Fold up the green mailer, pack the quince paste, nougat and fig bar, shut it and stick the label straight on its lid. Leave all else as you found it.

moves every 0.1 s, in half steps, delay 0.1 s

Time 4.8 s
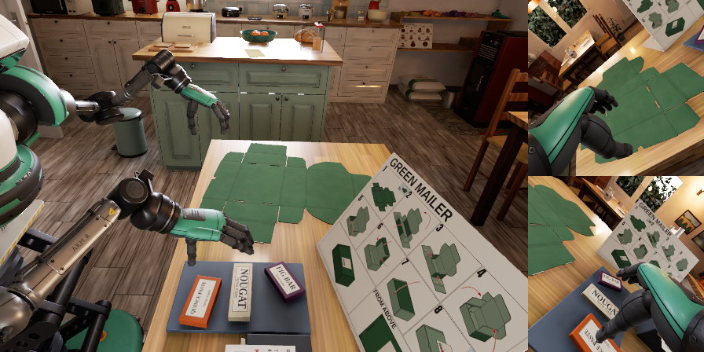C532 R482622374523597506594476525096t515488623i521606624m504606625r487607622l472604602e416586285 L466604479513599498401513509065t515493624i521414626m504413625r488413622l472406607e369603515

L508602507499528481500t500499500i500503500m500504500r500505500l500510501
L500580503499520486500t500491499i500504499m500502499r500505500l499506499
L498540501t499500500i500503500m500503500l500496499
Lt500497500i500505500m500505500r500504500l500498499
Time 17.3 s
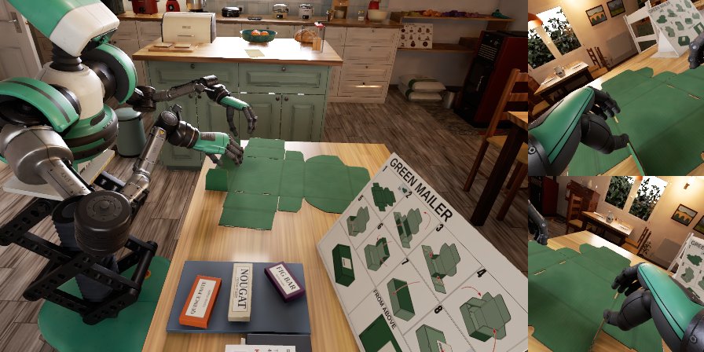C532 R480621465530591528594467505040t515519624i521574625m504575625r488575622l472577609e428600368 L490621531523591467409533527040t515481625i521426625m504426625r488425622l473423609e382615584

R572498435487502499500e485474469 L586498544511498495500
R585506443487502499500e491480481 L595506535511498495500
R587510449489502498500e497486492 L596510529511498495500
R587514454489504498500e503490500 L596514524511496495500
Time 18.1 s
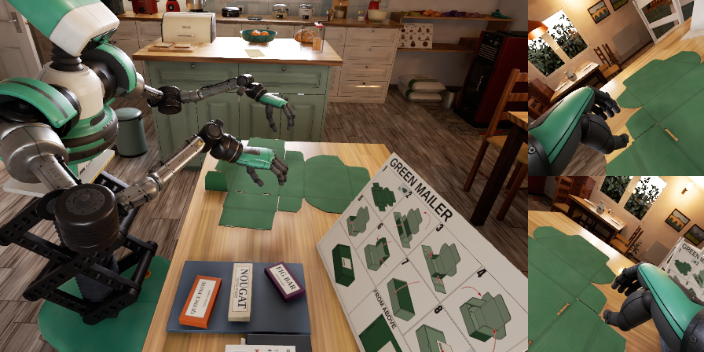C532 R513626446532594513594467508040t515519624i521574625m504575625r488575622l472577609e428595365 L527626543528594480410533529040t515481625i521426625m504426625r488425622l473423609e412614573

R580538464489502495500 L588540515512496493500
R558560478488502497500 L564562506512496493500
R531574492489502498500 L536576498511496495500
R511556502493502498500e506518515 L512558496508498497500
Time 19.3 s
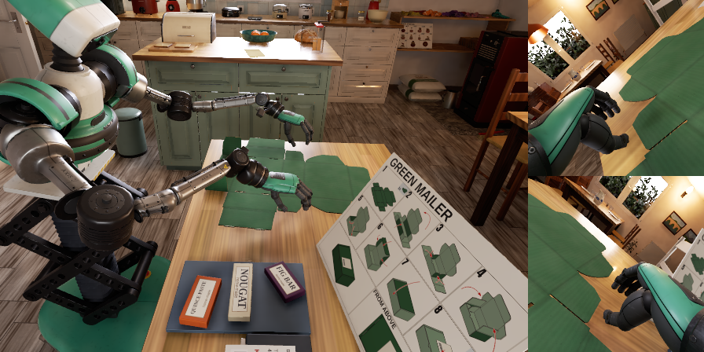C532 R525644442534594504594466509040t515519624i521574625m504575625r488575622l472577609e431600372 L540644543532594489411534530039t515480625i521426625m504426625r488425622l473423609e420617564

R501510519 L496510481
R503502518 L497510480t502502500
R502502516 L497510482
L499510488
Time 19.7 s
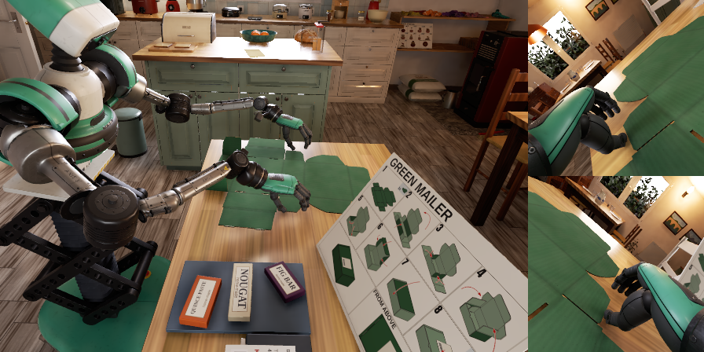C532 R526644445534594504593466509040t513520624i521574625m504575625r488575622l472577609e433601374 L539644540532594489411534530037t512478624i521426625m504426625r488425622l473423609e419618563

R501502504 L500508493t504504500
Rt503499500 Lt506505501
Rt504499501
Lt507505501
R502496503t505499501 L499500496t508506501
R502490506 L498492494t509506501
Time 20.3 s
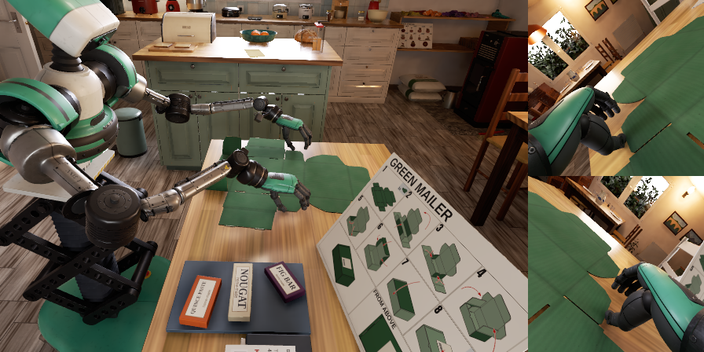C532 R526644445534594503594466509040t512520624i521574625m504575625r488575622l472577609e433601375 L539644540532594490411534531038t512479623i521426625m504426625r488425622l473423609e420618563

R501490512t506500500 L500492500
R501490519t507502500 L501494509t509502501
R500494524t508503500 L502496513t509499501
R500494524t509503500 L502496513t509497500
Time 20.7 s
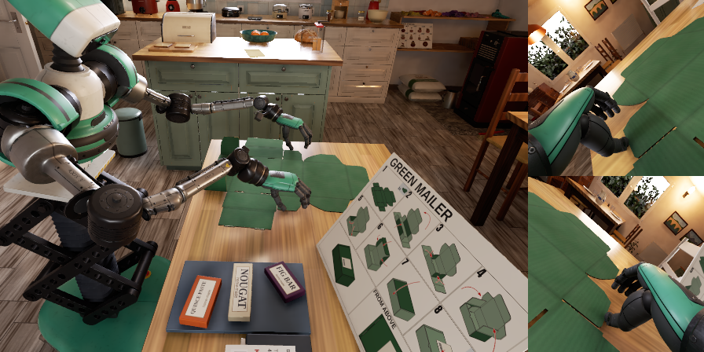C532 R526643448534594503594466509043t511517625i521574625m504575625r488575622l472577609e434601376 L539643542532594490411534531046t514487625i521426625m504426625r488425622l473423609e420617564

R500488517t510504500 L502488506t509495500
R501478512 L500478497t509494500
R501466514t511505499e509482506 L499466488t509494500
R500458517 L497460482t509493500
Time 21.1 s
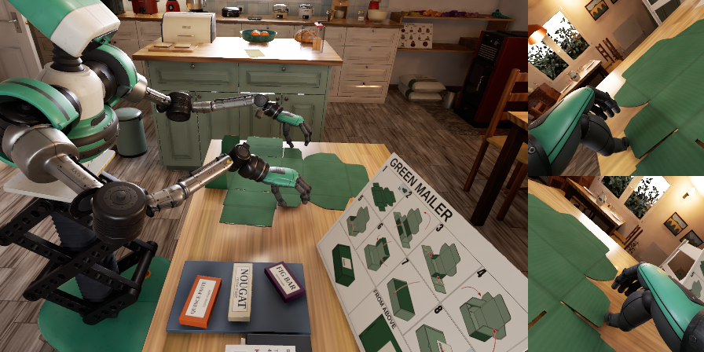C532 R526641449534594503594466509043t512517625i521574625m504575625r488575622l472577609e435600377 L539641543532594490411534531044t514485625i521426625m504426625r488425622l473423609e420616565

R500454524t512506499 L497456475t510492499
R501460532t512506500 L496462471
R503464538t512505500 L498466464t511493499
R505472534t513505500 L500474466
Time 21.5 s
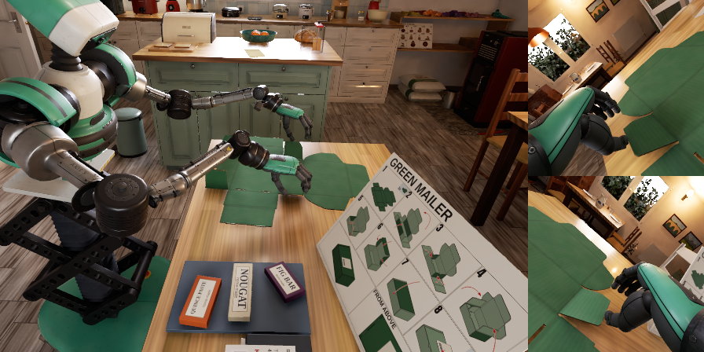C532 R526632453534594503593466509040t513519624i521574625m504575625r488575622l472577609e438597380 L538632540532594490411534531040t514481624i521426625m504426625r488425622l473423609e421614565

R502486499 L504486499t511495499
R499502458t510502500 L508504539t509495500
R498530437 L510530562t505497500
R495552442t494497500e471510460 L508550559t494502501
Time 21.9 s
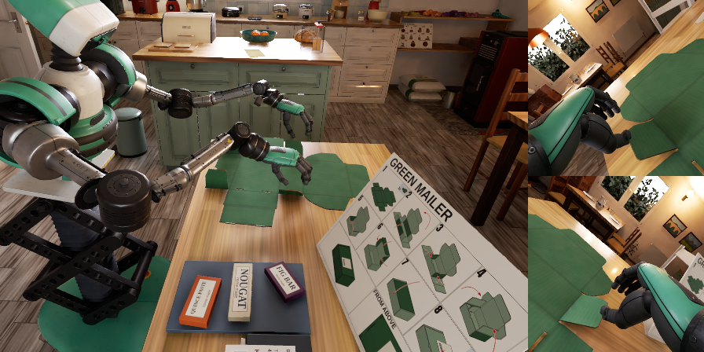C532 R527631449534594503594466509036t525523624i521574625m504575625r488575622l472577609e436597376 L540631544532594489411534530035t524476624i521426625m504426625r488425622l473423609e421613565

R494568468t491496500 L502566533t492504500
R498564494t491497500 L500566507t492504500
R500544517 L498544484t496503500
R503516528 L497516472
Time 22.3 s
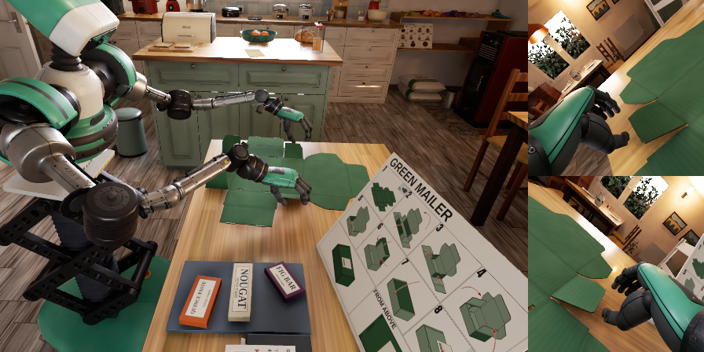C532 R526643445534594504594466509040t517520624i521574625m504575625r488575622l472577609e433601375 L540643547532594489411534530038t516480624i521426625m504426625r488425622l473423609e420616564

R503488528 L496488471
R502476523 L495476476
R503466525 L494468475
R502462533 L495462466
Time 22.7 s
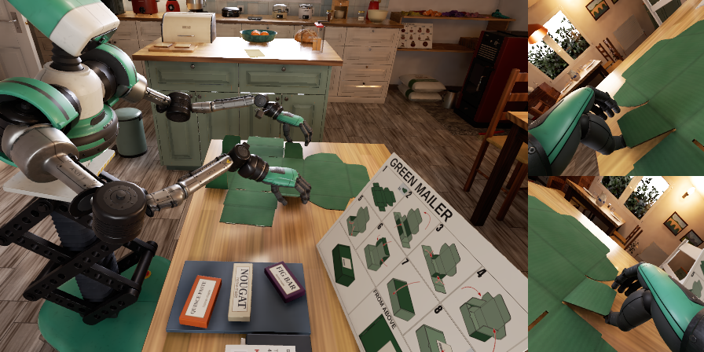C532 R527641451534594504593466509040t515520624i521574625m504575625r488575622l472577609e436600379 L539640542532594489411534530039t515481624i521426625m504426625r488425622l473423609e420616564

R505462544 L494462455
R504466554t500499501e527484540 L494466445
R506474560 L492476439
R506486560 L494486440
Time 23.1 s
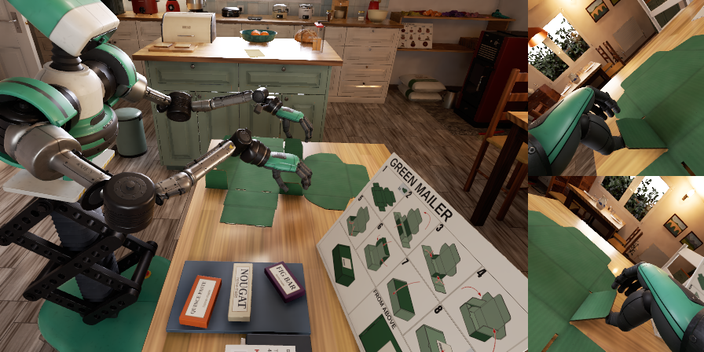C532 R527633460534594504594466509041t514519624i521574625m504575625r488575622l472577609e440598386 L538633532532594489411534530039t514481624i521426625m504426625r488425622l473423609e421616562

R506496555507500500500 L494496448493500500500t502500500
R504502546515500497500 L494502455486500501500
R503506535525500497500 L494506465475500503500
R503510528529500496500t502501499 L496510471469500505500
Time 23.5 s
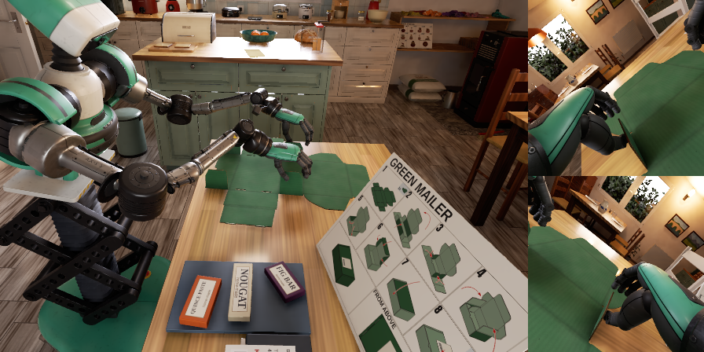C532 R529633471535593510593464507041t514518625i521574625m504575625r488575622l472577609e442600392 L537633522532593483411535528040t514481624i521426625m504426625r488425622l473423609e422619559

R502514523534500495500 L496514478466498505500
R503520520534500495500t502502499 L497518480467498502500
R502524516529500496500t502501500e485528496 L498524484470500502500
R502528516523500498500e488524501 L499528486477500502500
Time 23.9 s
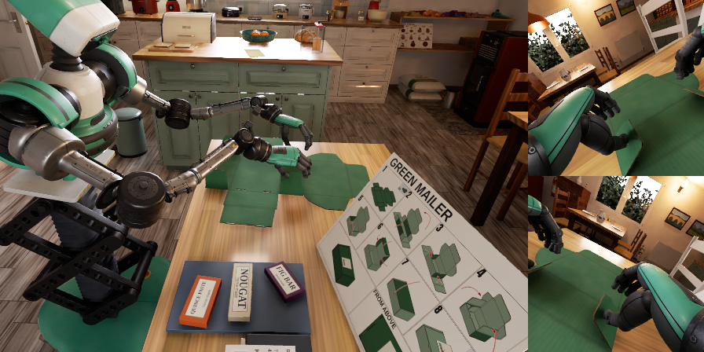C532 R529636476537588531592461498040t515520624i521574625m504575625r488575622l472577609e439606392 L536636516529588462410539519039t515481624i521426625m504426625r488425622l473423609e420623556

R501530514514500499500e492520506 L499530488487500502500
R500530510 L497530490
R501518504 L498518494
R500502500499500498500t500499501 L499502498
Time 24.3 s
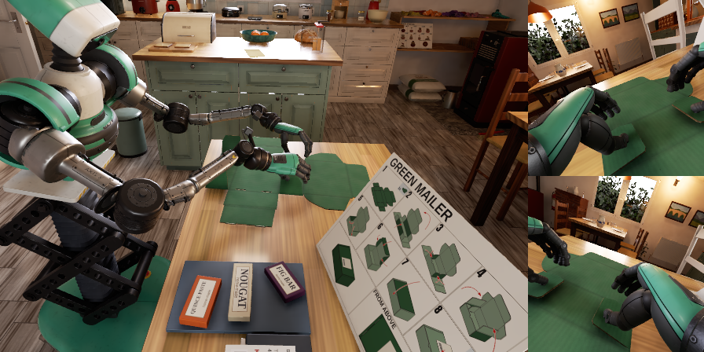C532 R530641479537585538592461495039t516521624i521574625m504575625r488575622l472577609e437610393 L536641514528585455409539516039t516480624i521426625m504426625r488425622l473423609e419625555

R499464491494500499500 L500466507504500499500t501501501
R497430480491500501500 L504430519509500499500
R497412465490500503500t500499500e512450469 L505410534513500498500
R493418453488500504500e508450460 L503418548513500501500t499500500
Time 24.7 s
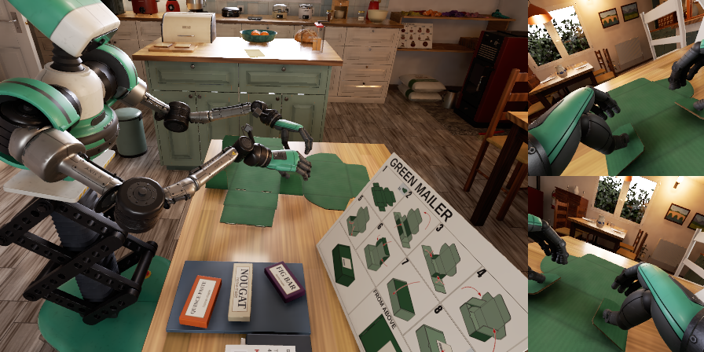C532 R529633476537586535592461497040t516519625i521574625m504575625r488575622l472577609e439604390 L537633516529586458409539517040t516481625i521426625m504426625r488425622l473423609e421621557

R486436436487500502500t499500499e497458448 L500436564513500501500
R477456425487500502500 L497458577513500501500
R467476420488500504500 L485476585512500499500
R454494420488500504500 L473492589512500499500
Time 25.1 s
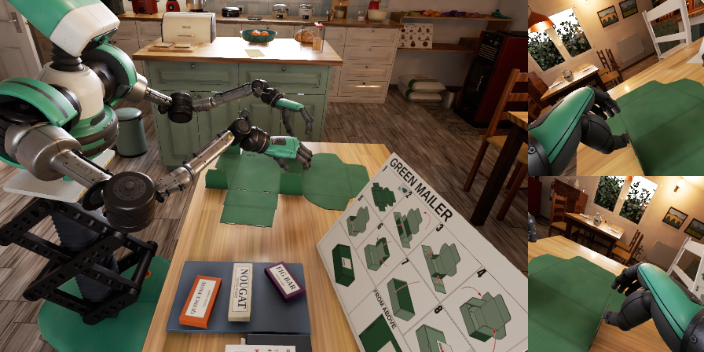C532 R526621463536589527593462500040t515519624i521574625m504575625r488575622l472577609e436598378 L536621530529590466409537521040t515481625i521426625m504426625r488425622l473423609e421615564

R445506424488500504500 L462504587512502499500
R441512426488500504500e452486431 L461510585513500501500
R441516426487498502500 L458514582513500501500
R440518428487498502500 L457518581513500501500
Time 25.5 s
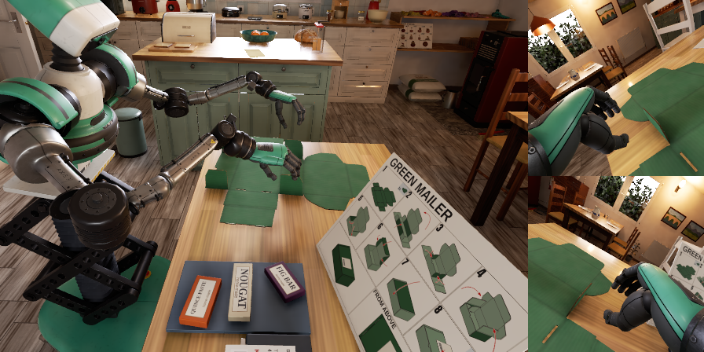C532 R515622447534592519593465503040t515519624i521574625m504575625r488575622l472577609e427595364 L529622548529592474409535524040t515481625i521426625m504426625r488425622l473423609e413613573

R439522430488500504500 L457522581513500501500
R441526432488500504500 L457524581512500499500
R442534434488500504500 L458532578512500499500
R446544440488500504500 L462542570513500501500
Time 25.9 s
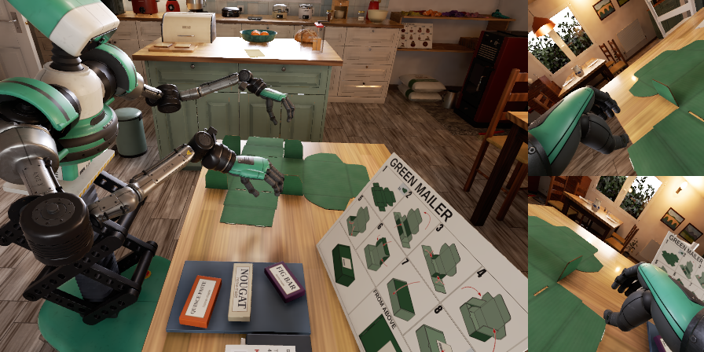C532 R503627432533594511594466506040t515519624i521574625m504575625r488575622l472577609e414593353 L520627565530594482410534527040t515481625i521426625m504426625r488425622l473423609e402613579

R462562461488500504500 L473560544513500501500
R481574484490500503500 L485574521513500501500
R494556499492500503500e502512503 L495556504
L500522500
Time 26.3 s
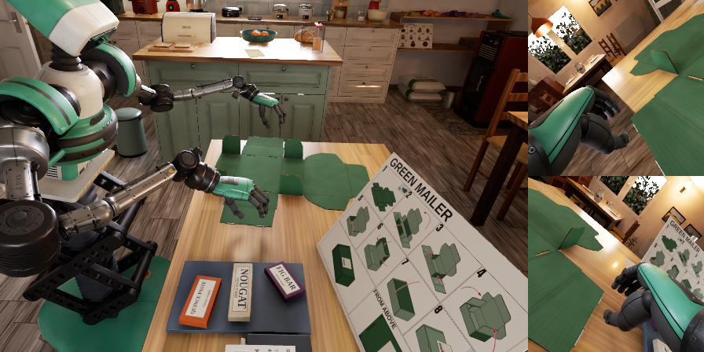C532 R496640425531595504595469509040t515519624i521574625m504575625r488575622l472577609e409595350 L515640574529595490410531530040t515481625i521426625m504426625r488425622l473423609e397615580

R500500500
hold
hold
L500500500
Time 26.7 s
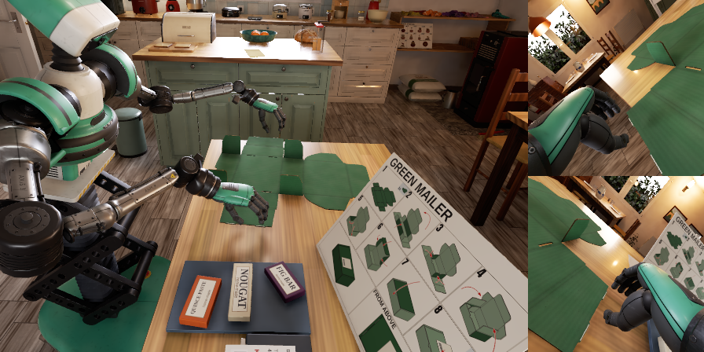C532 R496641425530595503595469509040t515519624i521574625m504575625r488575622l472577609e410594350 L515641574529595490410531530040t515481625i521426625m504426625r488425622l473423609e397615580

R502510503 L496514498
R503526508500498500500 L488536494500498500500
R501530512500496500500 L486540488
R501518514 L491524484e487504502
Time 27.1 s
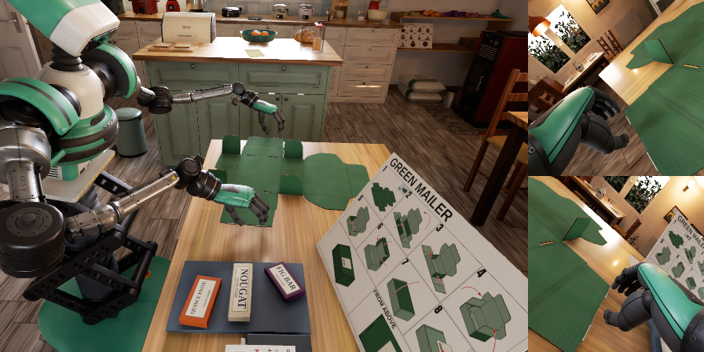C532 R496644426530595503595470510040t515519624i521574625m504575625r488575622l472577609e411596351 L514645573529595490409531529040t515481625i521426625m504426625r488425622l473423609e395617580

R500506517 L497504482
R501506519t502499501 L497500482
R502504513 L499500488
R500504507t504497501
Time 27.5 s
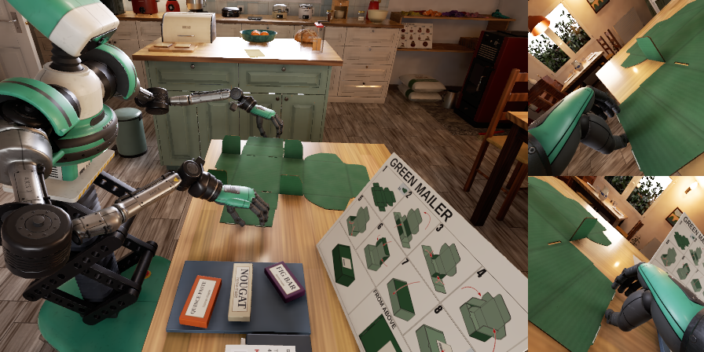C532 R496645429530595503595469511039t512521624i521574625m504575625r488575622l472577609e412597353 L513647569529595491409531529040t514481625i521426625m504426625r488425622l473423609e394617580

L500500497
Rt506497501 Lt502499499
Rt507497501 Lt503499499
R501500504t508497501 L500498497
R499492506t509497501 L500490497t504499500
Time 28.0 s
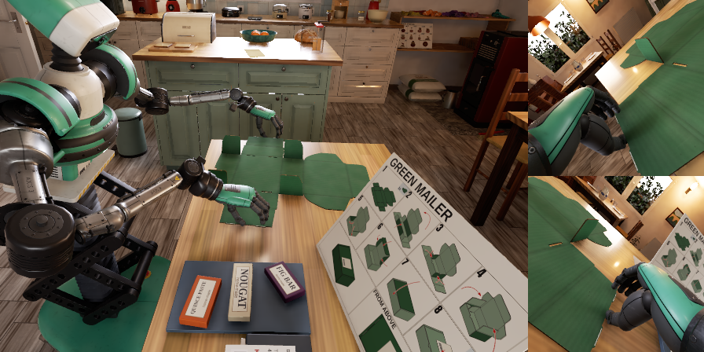C532 R497645429530595503595470511040t512520624i521574625m504575625r488575622l472577609e413598353 L513647569529595491409531529040t513481624i521426625m504426625r488425622l473423609e394617580

R499482508t509497501 L500488497
R498474507t509500500 Lt506499500
R500466510t509502500 Lt506498500
R500456517t509503500 Lt507498500
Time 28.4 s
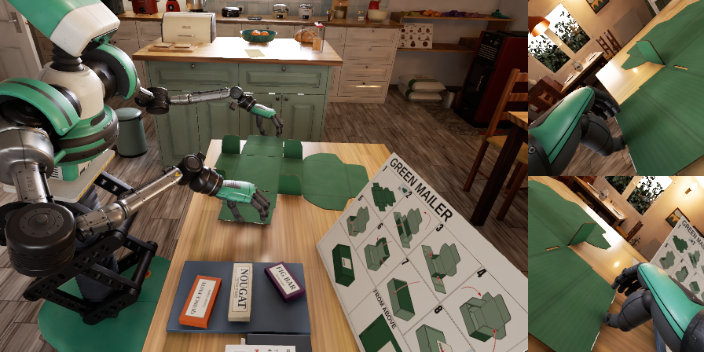C532 R497640430530595503595470511044t513515625i521574625m504575625r488575622l472577609e413596353 L513645569529595491410531529041t512482624i521426625m504426625r488425622l473423609e394616580

R502444530t510504500 Lt508497500
R503438548t510505500e539490523 Lt509497501
R502442536t511506500e530486518 Lt510496501
R498454501t512507499e502482496
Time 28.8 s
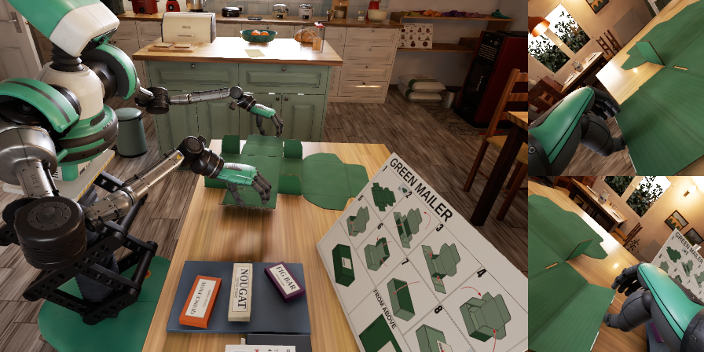C532 R497629436530595503595470512043t514517625i521574625m504575625r488575622l472577609e419594356 L513645569529595491410531530041t512482624i521426625m504426625r488425622l473423609e394616580

R497466500502500499500t509506499e499488496 L501500504t510496500
R499476543502494499500t496500500e529502523 L503498528t498500500
R502482590502490499500t492498500e559514554 L502502536494496502500t495502500
R506486610500490500500e567516568 L498514528484490505500t494502500
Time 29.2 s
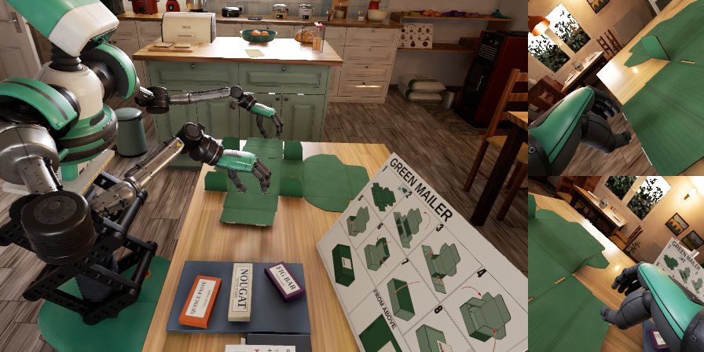C532 R497624444531595505594469514039t519521624i521574625m504575625r488575622l472577609e424594360 L513645573529595490409531528038t518479625i521426625m504426625r488425622l473423609e394616580

R504486611500490500500e564512574 L495522514475486506500
R502484608500488500500e558510579 L491524509472484506500
R501488606500488500500e553506580 L490524507471482508500
R503488606500488500500e547502582 L490524507471482508500
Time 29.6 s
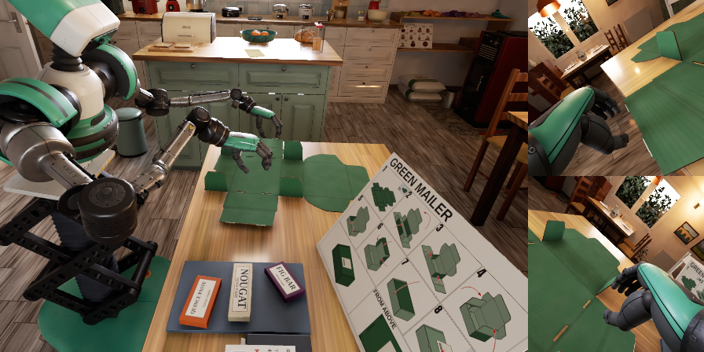C532 R498621466530595507593469522040t515519624i521574625m504575625r488575622l472577609e436596376 L511650575527593475405530512039t515480625i521426625m504426625r488425622l473423609e393619579

R503498609500488500500e541502584 L492524506471484508500
R503506606502488499500e532504585 L491526504472484506500
R502528595502490499500e523512575 L492522499472484506500
R501554576502492499500 L492516493471484508500
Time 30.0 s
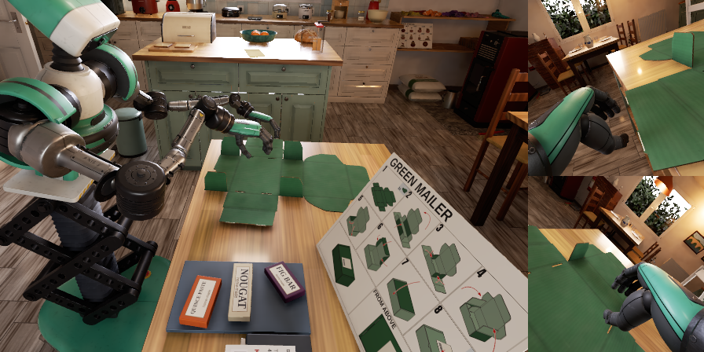C532 R499623488529595509591470529040t515519624i521574625m504575625r488575622l472577609e443597393 L510655575526587459404526495039t515480625i521426625m504426625r488425622l473423609e392621577

R501580549502494499500 L493510490478488506500
R501598522 L497502492
R501594504e484536505
R499572498
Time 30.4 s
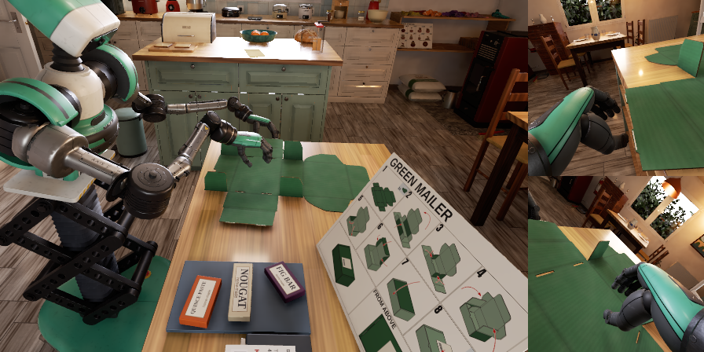C532 R499642495529595511590469531040t515519624i521574625m504575625r488575622l472577609e441605398 L509656573526584452403523487039t515480625i521426625m504426625r488425622l473423609e391623576

R499542498
R499520498
hold
Rt501496501
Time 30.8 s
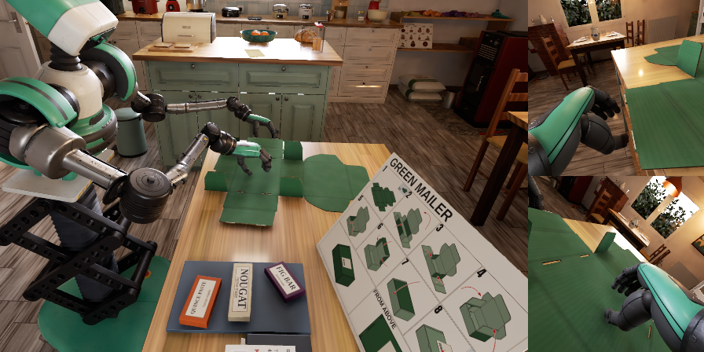C532 R498644495529595511590469531037t514522623i521574625m504575625r488575622l472577609e440606398 L509656573526584452403523488039t515480625i521426625m504426625r488425622l473423609e391623576

hold
Rt501495502
hold
Rt501494502 L504502502
hold
Rt501493501
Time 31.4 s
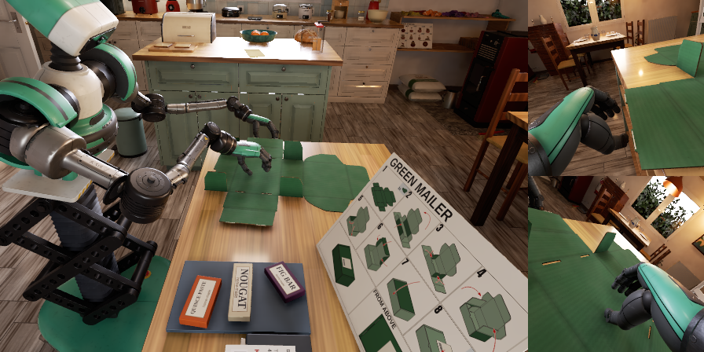C532 R498644495529595511590469531038t515522624i521574625m504575625r488575622l472577609e441606398 L509656573526584452403523488039t515480625i521426625m504426625r488425622l473423609e391623576

L503500500
Rt502492501
L502500496498498501500
Rt502491501 L496502474491498501500
R502518499 L492498451487498502500
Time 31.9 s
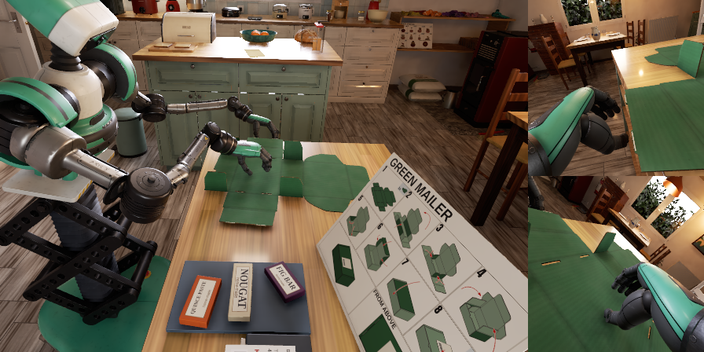C532 R499644495529595511590469531038t515521624i521574625m504575625r488575622l472577609e441606398 L509656571526583450404522486039t515480625i521426625m504426625r488425622l473423609e391623576

L493468453488500501500
Rt502491501 L498430464
R500518497t502491501 L499408461t506501500
Rt503491501 L498406447t509501500
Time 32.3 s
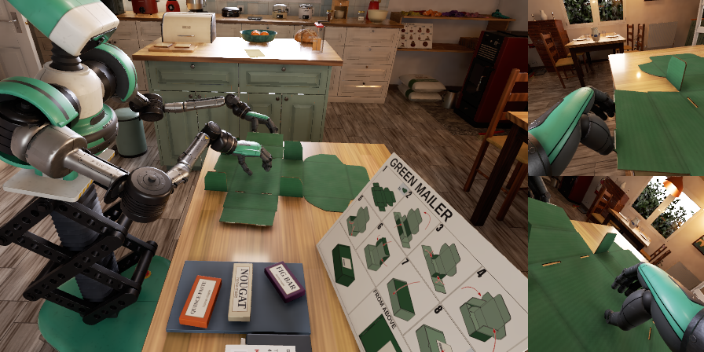C532 R499644495529595511590469532039t513520624i521574625m504575625r488575622l472577609e441606399 L507645565526581447404521485039t502480623i520425625m504426625r488425622l473423609e388621578

Rt504491501 L498410432500502500500
L497420431504502499500t509501500
Rt503490501 L499438434508504497500
L500456443512506496500
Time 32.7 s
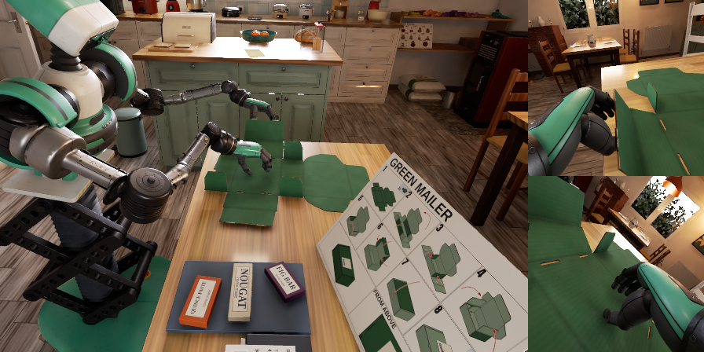C532 R499644494529595511590469531039t516521624i521574625m504575625r488575622l472577609e440606398 L507629551526582449404523487040t517481624i521426625m504426625r488425622l473423609e389617581

Rt502489501 L502466444514508495500t502500501
L502470442515508494500
Rt501489501 L501482420521512492500t501500501
Rt501488501 L501494400527516490500t500500501
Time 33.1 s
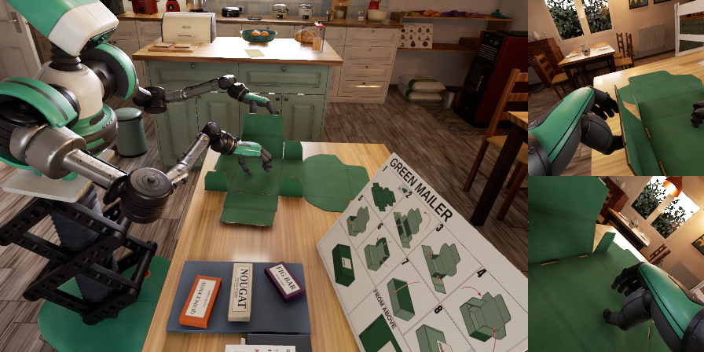C532 R499644494529595511590469531039t516521624i521574625m504575625r488575622l472577609e441606398 L507623539527586458404528496040t518481625i521426625m504426625r488425622l473423609e393616581

L499506394530518490500
L500508408527516493500
L504490458516512495500t500500499
Rt501487501 L510464510506512495500t500499499
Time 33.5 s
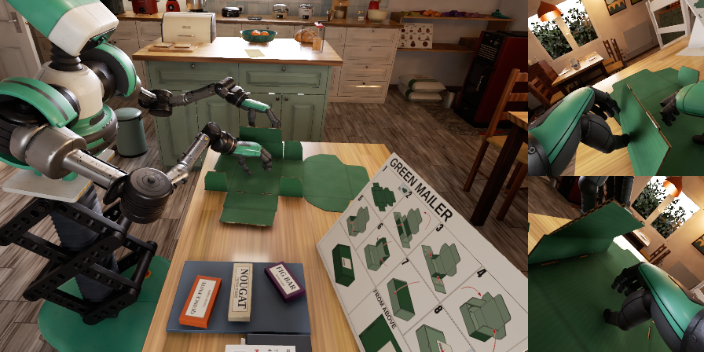C532 R499644494529595511590469531039t516520624i521574625m504575625r488575622l472577609e441606398 L506623522528592471406532513040t516481625i521426625m504426625r488425622l473423609e400618577

L512450543502512496500t500499499
R499512496 L512444541502512496500
R498480477506508501500 L511428509509516496500t499500500
R495446452514514502500 L509412471518522494500
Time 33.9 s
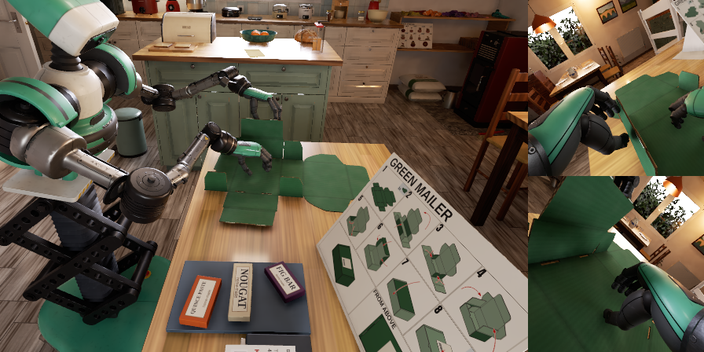C532 R498643493528595512590469530045t516514625i521574625m504575625r488575622l472577609e440606397 L509611528528592471409534523039t516480624i521426625m504426625r488425622l473423609e404612580

R493434419518518501500t499497500e485486425 L493424433518520494500
R488450395518518501500t499508499e470486405 L476450413512514496500
R488468385517518503500t499510499e455490397 L469482406509510499500
R488476382518518504500e443490398 L471502412507508500500
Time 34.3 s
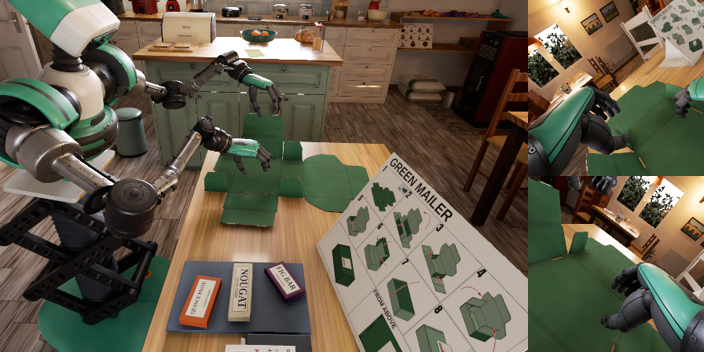C532 R497632474529593520594468514044t515515625i521574625m504575625r488575622l472577609e435604379 L506600513527594478413534536040t515481624i521426625m504426625r488425622l473423609e414609575

R490482381518518504500e434486399 L477542430507508500500
R489486379518518504500e427480400 L485576452506508498500
R490486381520518503500e421472409 L491594474506508498500
R488490382518518504500 L493600488507508500500
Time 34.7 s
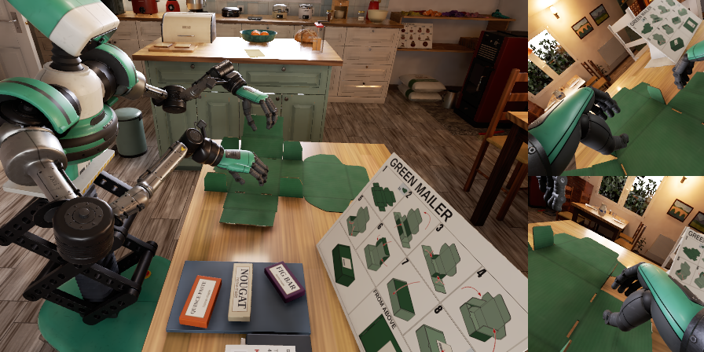C532 R495629450530591529595469497041t515518624i521574625m504575625r488575622l472577609e420600360 L502613502527594481416532543040t515481624i521426625m504426625r488425622l473423609e413614573

R488494382517516503500t500501500 L498602497507508500500
R487502381517516503500 L500604500506506498500
R489520387518518504500 L500602500
R490542401518518504500 L498598501
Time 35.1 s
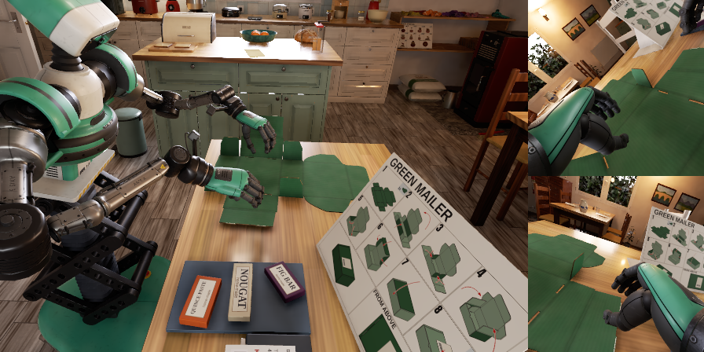C532 R492631424533587537594473480040t515519624i521574625m504575625r488575622l472577609e401591346 L502636501527595484418531548040t515481624i521426625m504426625r488425622l473423609e406619573

R494574445520518503500 L498580501
R498594487517516503500 L500556500
R501570509511510502500e511530512 L502528499
R502530506 L500520500501500502500
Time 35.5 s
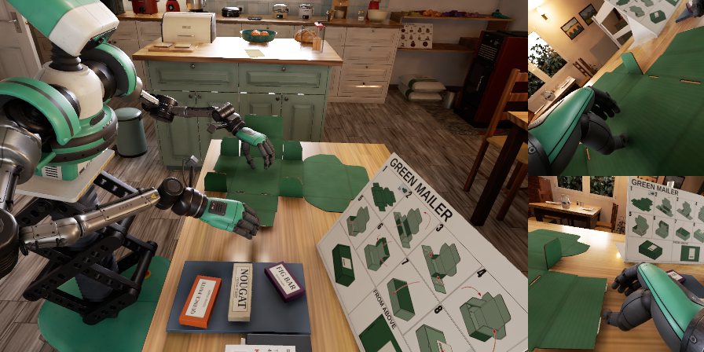C532 R491644420535584543592477469040t514520624i521574625m504575625r488575622l472577609e397594345 L502644502527595484418532548037t515478624i521426625m504426625r488425622l473423609e403622572

R502504503500502500500 Lt500504501
L503518500t500505501
hold
Lt500506501
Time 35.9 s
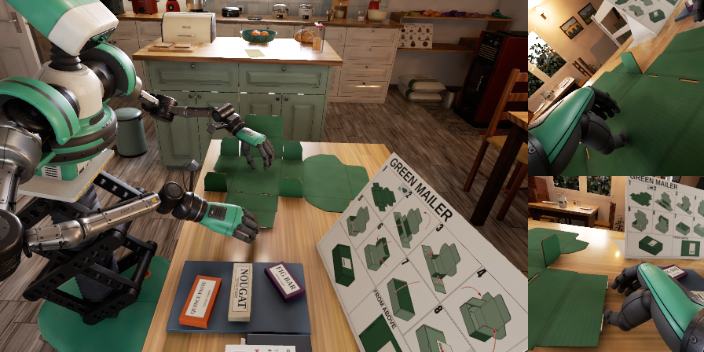C532 R491645420535583542592477468039t514520624i521574625m504575625r488575622l472577609e397594345 L502644502527595484418531548036t515477623i521426625m504426625r488425622l473423609e403622572

Rt501498500 Lt499507501
R504502502
R507502502t501498501 Lt499508502
Lt499508502
Rt502498501 Lt499509502
hold
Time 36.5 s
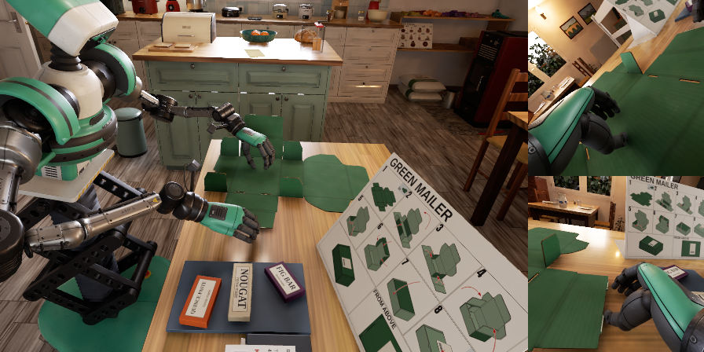C532 R492645420535583542592477469040t514519625i521574625m504575625r488575622l472577609e397594345 L502644501527595484418531548037t515478624i521426625m504426625r488425622l473423609e403622572

Rt503499500 Lt499510501
R506502518504500499500 Lt499511501
R509502546512498499500 L501518502
R511502573514498499500 Lt499511501
R510500589t508496501 Lt502511501
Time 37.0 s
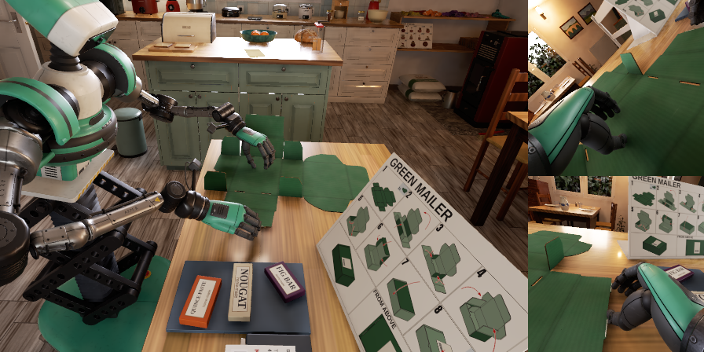C532 R493645427535581547592478468037t508522623i521574625m504575625r488575622l472577609e400598347 L502643502527595485418531548040t508481624i521426625m504426625r488425622l473423609e403621572

R508488583t511495501 Lt508509501
R506468560t514494501e538516525 Lt511508501
R506444545499500498500t516494501e536498516 Lt514506501
R509430550493496498500t517494502 Lt516504502
